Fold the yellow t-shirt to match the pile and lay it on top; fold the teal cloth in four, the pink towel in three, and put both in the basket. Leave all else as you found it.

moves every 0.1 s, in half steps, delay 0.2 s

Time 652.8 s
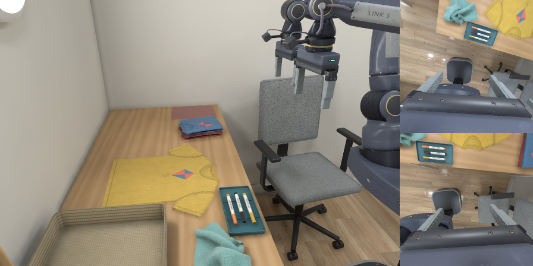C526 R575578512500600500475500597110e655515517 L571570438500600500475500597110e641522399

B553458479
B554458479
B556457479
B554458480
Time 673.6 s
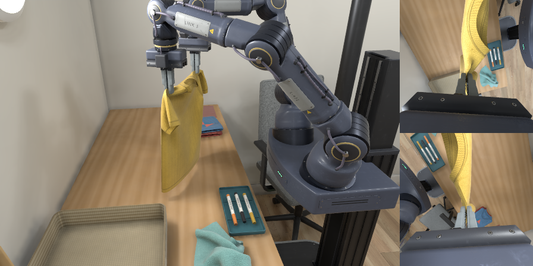C526 R496573528500600500405500532003e570517556 L476574469500600500595500468004e542533431

hold
hold
hold
hold
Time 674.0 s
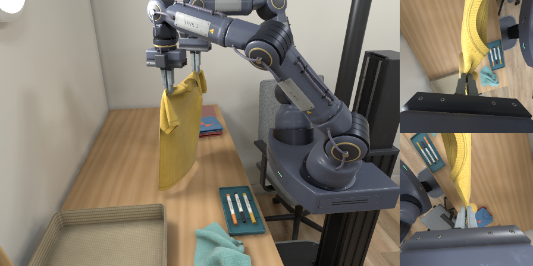C526 R496573528500600500405500532003e570517556 L476574469500600500595500468004e542533431

R503498497 L503498497 B501500499
R505498495 L507498494 B502500498
R506498490500498500500 L509498489500498500500 B503499495
R507498488 L512498484 B504499493
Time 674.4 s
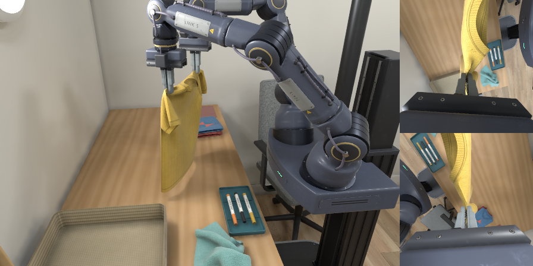C526 R496573528500600500405500532003e570517556 L476574469500600500595500468004e542533431

R508498485500496500500 L516498483500496500500 B506500491
R511498480500496500500 L521498478500496500500 B507500489
R512500476500496500500 L521500471500494500500 B508499486
R514498475500494500500 L525498470500494500500 B509499484
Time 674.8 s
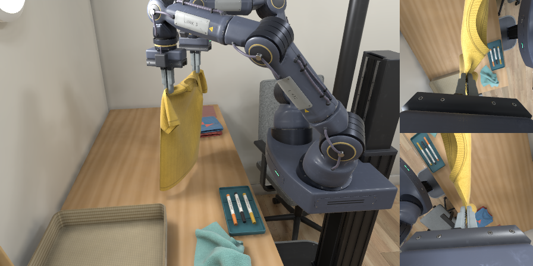C526 R496573528500600500405500532003e569517556 L476574469500600500595500468004e542531429

R514498475500492500500 L529498469498494501500 B511499482
R513498471500494500500 L528498465500494500500 B512499482
R516498467500494500500 L531498462500492500500 B512498480
R517500466500492500500 L532498460500492500500 B513498479
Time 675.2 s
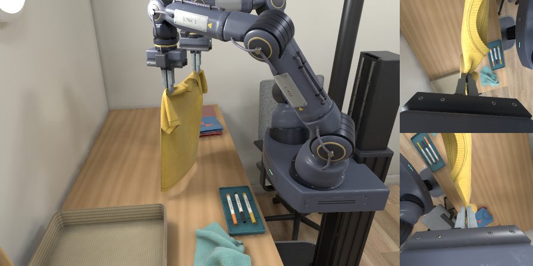C526 R497573528500600500405500532003e569517558 L476574469500600500595500468004e541527426

R520498467500492500500 L537498461500492500500 B514499478
R517498464500492500500 L536498457499492498500 B514499477
R516500462500490500500 L535498455499492498500 B514498476
R519498464500490500500 L539496456500490500500 B515498476
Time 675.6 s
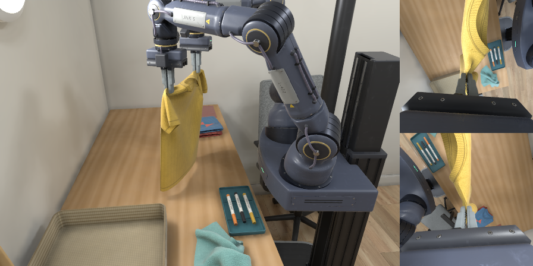C526 R497573528500600500406500533003e568516560 L476574469500600500595500468004e538522422

R517498464500492500500 L538498458500490500500 B514498476
R518498462500492500500 L538498456500492500500 B514498476
R519498464500490500500 L536498457498492501500 B514499477
R517498466500490500500 L534498459498492501500 B514499477
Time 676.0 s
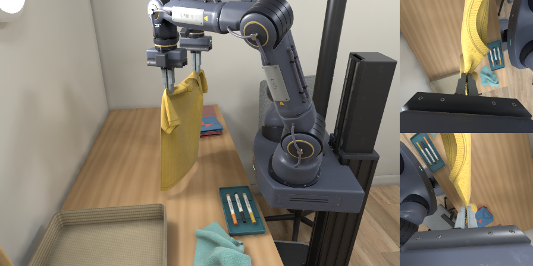C526 R497573528500600500406500533003e568516562 L477574470500600500595500468004e538519421

R516500467500492500500 L532500460500492500500 B514499478
R514500469500494500500 L531498462500492500500 B513498480
R515498471500494500500 L530498465500492500500 B512498481
R514498475500494500500 L527498470499494498500 B510499483
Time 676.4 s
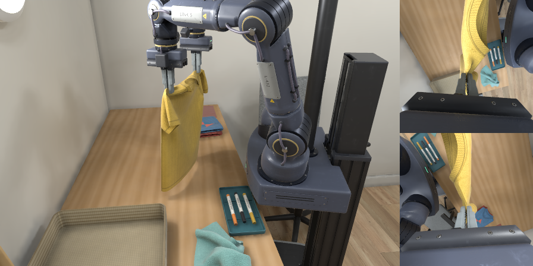C526 R497573528500600500406500533003e567516564 L476574470500600500594500467004e536516419

R514498475500494500500 L525498472500494500500 B509499484
R511500478500494500500 L522498473500496500500 B508499486
R510498483500496500500 L519498478500496500500 B508499488
R508498485500496500500 L516498483 B506500490
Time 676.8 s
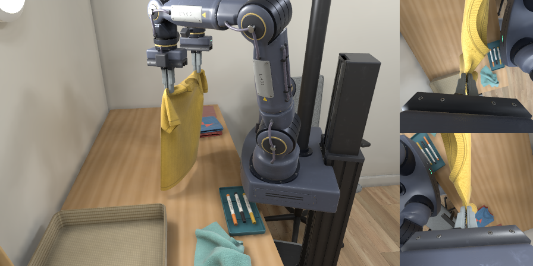C526 R497573528500600500406500533003e566516565 L477574470500600500594500467004e536516419

R507500488 L513500486500498500500 B505500492
R506500492 L511498489500498500500 B503500495
R503498497 B502500497
R504498499
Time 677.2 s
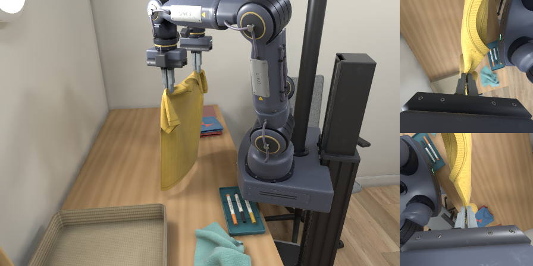C526 R497573528500600500406500533003e566515566 L476574470500600501594500467004e536515419

hold
hold
hold
hold
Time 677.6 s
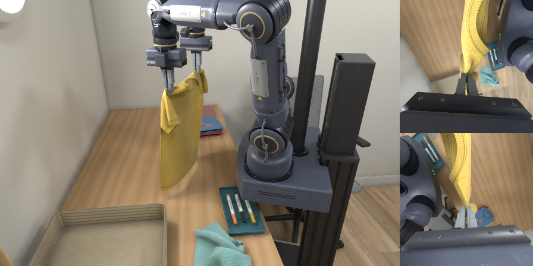C526 R497573529500600500406500534003e566515566 L476574470500600500594500467004e535515419

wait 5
R504498493498510499500 L497498497500510500500
R504498484496522499500 L490498493500522500500
R505498474496526499500 L482496486500526500500
R508496462493526498500 L472496483501526502500
R510494454493524498500 L465496479499524502500
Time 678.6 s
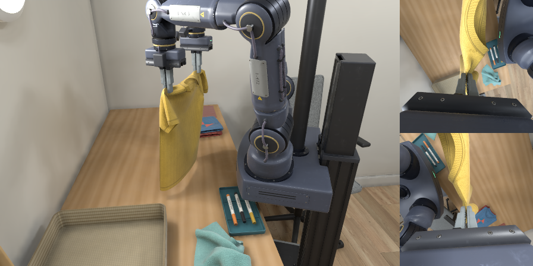C526 R497573526501600498410502543003e565515565 L474573469501600500590499457004e534515419

R510494447493524498500 L460494476498524501500
R510496439495524497500 L455494473500526500500
R509496437495524497500 L455494471501524502500
R511494435493526498500 L457496473501524502500
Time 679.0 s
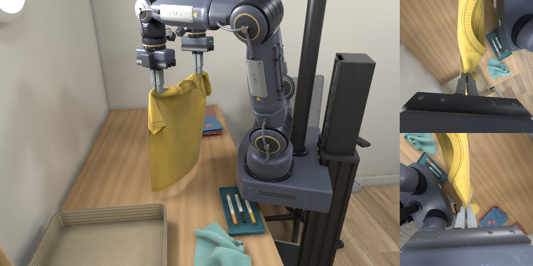C526 R499573517502600494418505557003e563515564 L467573466500600500582500443004e531516420

R513494434494526500500 L458496476499526502500
R509496437494524500500 L463496479498526501500
R507498438493524498500 L469496480500526500500
R507498438493526496500 L474498482501524502500
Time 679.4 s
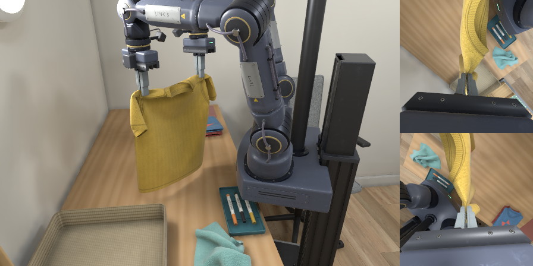C526 R500572503501599489430509571003e560515560 L457572460500600500570500429004e526517421

R509500435492526494500 L477498486499524502500
R509500429490526493500 L480498487498526501500
R509500427490524493500 L480500489500526500500
R507500423490524494500 L480500489500526500500
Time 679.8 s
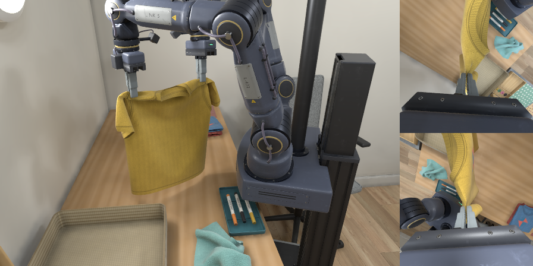C526 R502572487502599483447515583003e554515553 L450572456500600500554500416004e520519422

R507500423490526494500 L482500488500526500500
R507500428492526494500 L484498488500526500500
R507500429492526492500 L485498490501526502500
R506500438490524493500 L488500493501526502500
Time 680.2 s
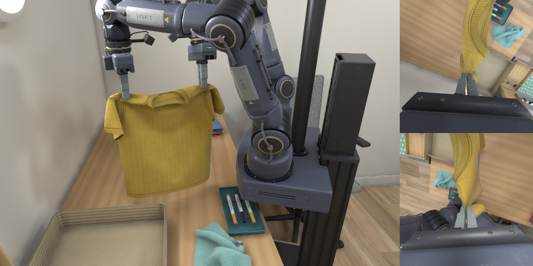C526 R503572473503597477462523590003e550516547 L446572453500600500539500408004e518520422

R504500449490524494500 L490500494500526500500
R504500463490526494500 L495500497500526500500
R504502478492524494500 L498502499500524500500
R504504491495514495500 L501502502500516500500
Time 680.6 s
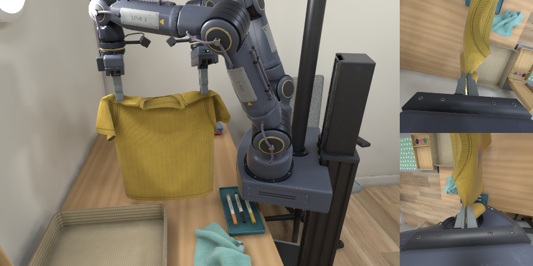C526 R503572459504595470481530594003e546517540 L443572451500600500520500402004e515521422

R504504499 L502504501
R502502501
hold
L502498501
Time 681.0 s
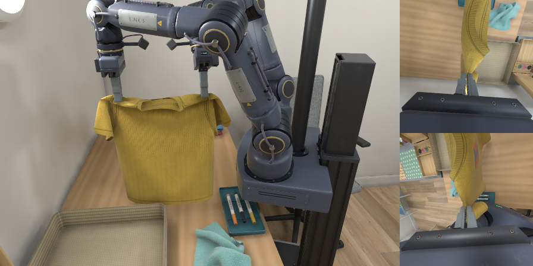C526 R503573456503594466492534594003e547517540 L442573451500600500508500400004e514522422

hold
hold
hold
R505498503 L503498503
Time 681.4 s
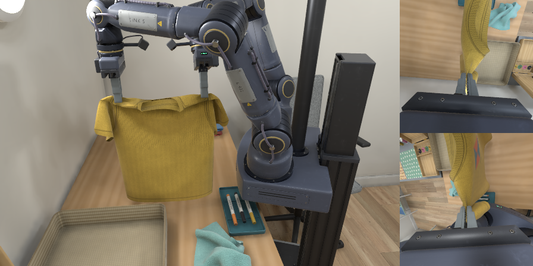C526 R503573456503594466492534594003e547517540 L442573451500600500508500400004e514522422

R505498505 L505496505
hold
R505500503
hold
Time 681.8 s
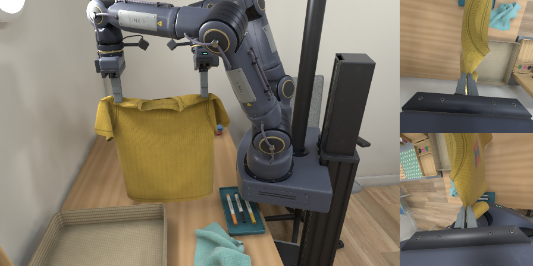C526 R503573456503594466492534594003e547517540 L442573451500600500508500400004e514522422

hold
R502498501
hold
hold
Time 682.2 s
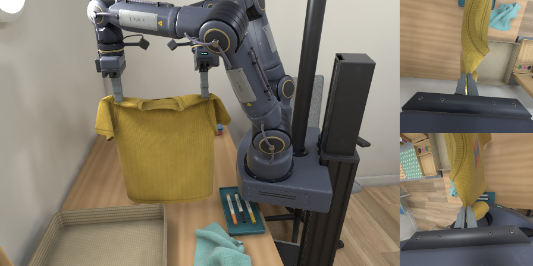C526 R503574456503594466492534594003e547516540 L442573451500600500508500400004e515522422

hold
hold
hold
hold
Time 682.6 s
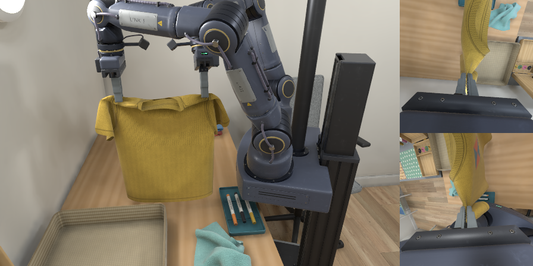C526 R503573456503594466492534594003e547517540 L442573451500600500508500400004e514522422

hold
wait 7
R502504501 L502504501
R503508503 L503508503
R502514508 L502514508
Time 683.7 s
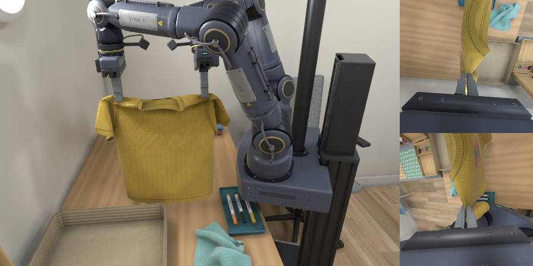C526 R503573456503594466492534594003e547517540 L442573451500600500508500400004e515522422

R504520513502502501500 L502518514
R502526522 L500524523
R500528531502500501500 L500528529
R498530538504500499500 L500532535
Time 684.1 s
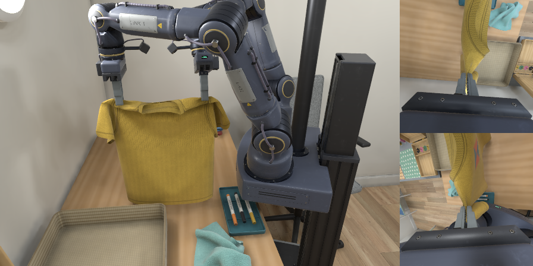C526 R503577457503594467492533594003e547516541 L442576452500600500508500400004e514522422

R500530537504500499500 L500530537
R500530537504500501500 L499528540
R499528542504500501500 L499526540
R500524546504500501500 L500524544
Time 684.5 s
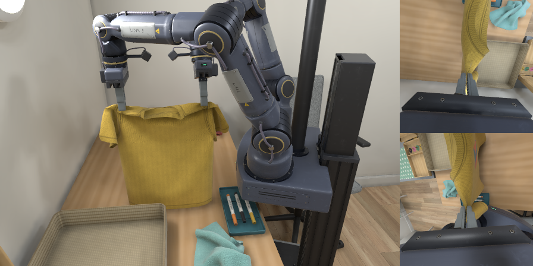C526 R503584465503595469492531595003e548516545 L442584460501600500508500400004e510523425

R498524546504500501500 L498524546
R499528550504500501500 L498528551
R498530552506500500500 L498530552
R499532554506500500500 L499532554
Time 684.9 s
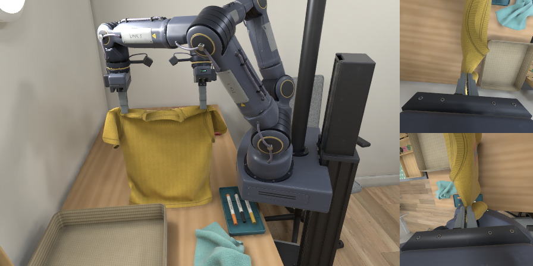C526 R502590475502596472492528596003e551516550 L441590470501600500508500400004e506525428

R498536559508500500500 L497536557
R498542561508502500500 L496540561
R496544561508502500500 L497542563
R498548565509500502500 L497548563501500502500
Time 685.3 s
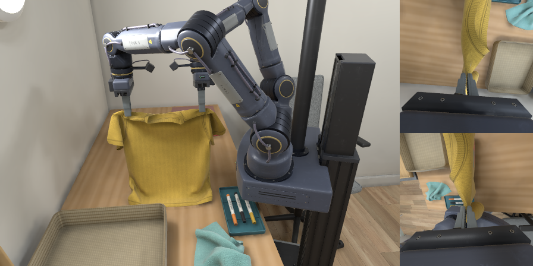C526 R501597485502597477492524597003e552516553 L440597480501600500508500400004e501527433

R498550565509500502500 L498552565
R498554567508500500500 L496554566501500504500
R497560569508500500500 L494558568
R497566569509500502500 L495564570504502505500
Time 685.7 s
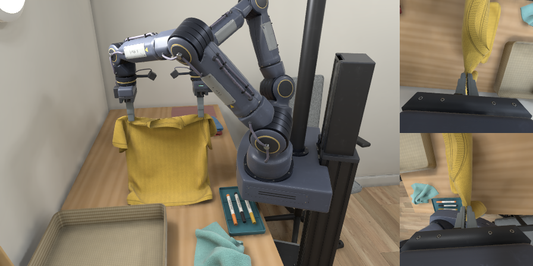C526 R500607499501598482492518598003e552516556 L439607494500600500509500400004e495532441

R496568568509500502500 L497568569504502505500
R496568568509500502500 L498570567504500505500
R497572569508500500500 L496572568505500505500
R496570568509500502500 L496570566505500505500
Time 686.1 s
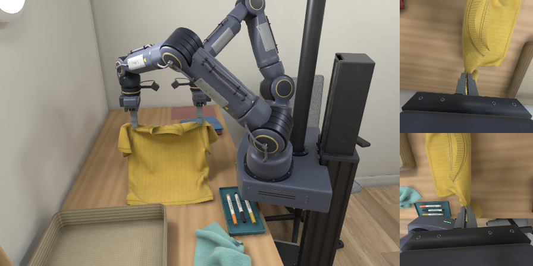C526 R499623515501599489492511599003e548518559 L437623510497600502508502400004e487541454

R498570565509500502500 L495568564506500507500
R497568563509500502500 L497568563506500507500
R497570563509500502500 L495570564506500507500
R498566559509500502500 L496566559506500507500
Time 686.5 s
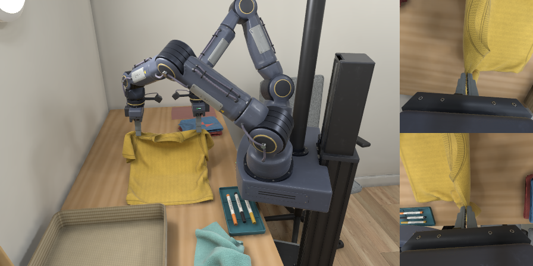C526 R497639530501600494492506599003e540522561 L436639525494600506508506401004e483551465

R498558552506502500500 L498558552504502507500
R498534532504502501500 L500536529504500505500
R501510510 L500510508
hold
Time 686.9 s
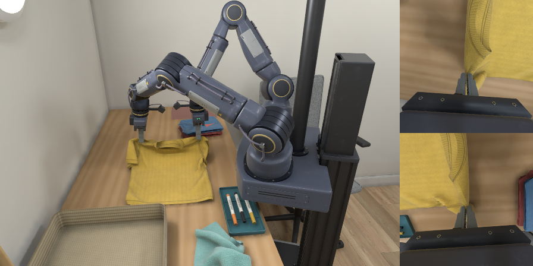C526 R497652541500600499492501600003e534527561 L435652536491599508508509401004e481559473

hold
L502500499
hold
R499498498
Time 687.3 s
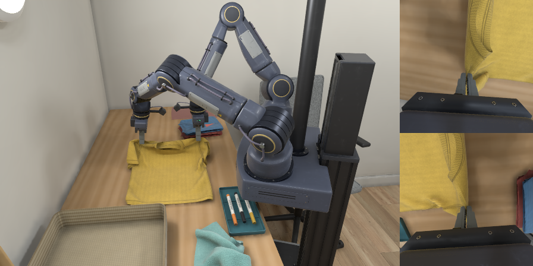C526 R497653543500600500492500600003e533527561 L435653537489599509508510401004e481560474

R499498496
hold
R501500498
R501500498
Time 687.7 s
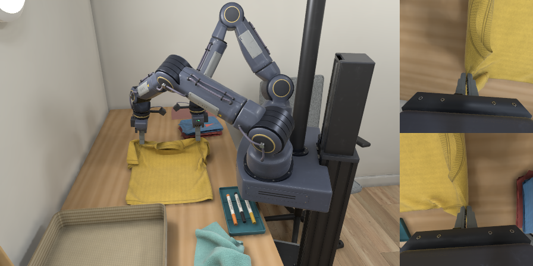C526 R496653542500600500492500600003e532527561 L435653537490599509508510401004e481560474

hold
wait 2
R499522519 L499522519501502504500
R499548540 L496546538504502505500
R499558548 L496558547504500505500
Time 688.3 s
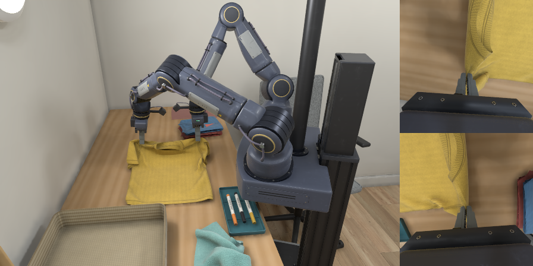C526 R496653542500600500492500600003e532527561 L435653537490599509508510401004e481560474

R498550544 L497550542505500505500
R498540536 L500542537506500507500
R500532531 L498532532506500507500
R501522527 L499522527
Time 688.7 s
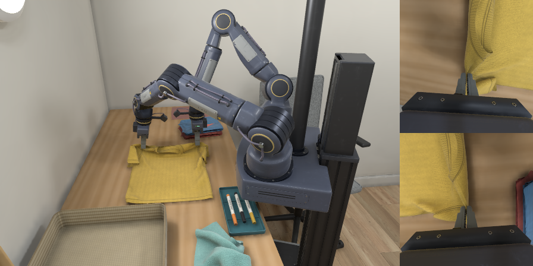C526 R495666552500600499492501600003e524536566 L434665547486598512507513401004e481571483

R500514521 L500514521
R500508515 L500508515
R501504510502500499500 L499504511
R502502506
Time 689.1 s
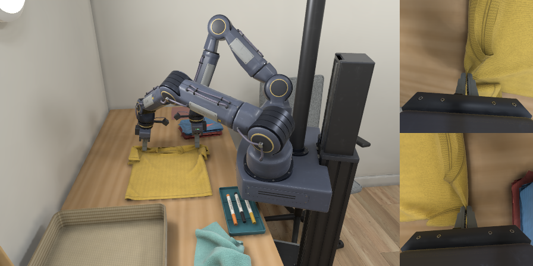C526 R495670558500600500492500600003e522539568 L434670553484598513507515401004e482577487

hold
hold
hold
hold
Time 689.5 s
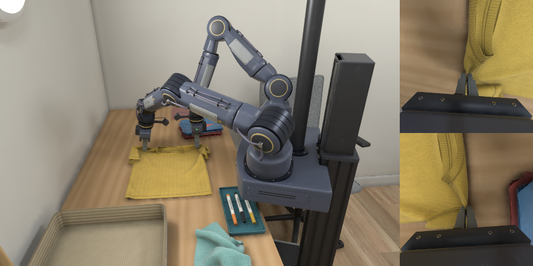C526 R495671559500600500492500600003e522539569 L434671554484598514507515401004e482578488

hold
L499498496
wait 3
R502498499500500500510 L502498499501500502510
R500498500500500500514 L502498499501500502514
R501500502 L501500502503500503500
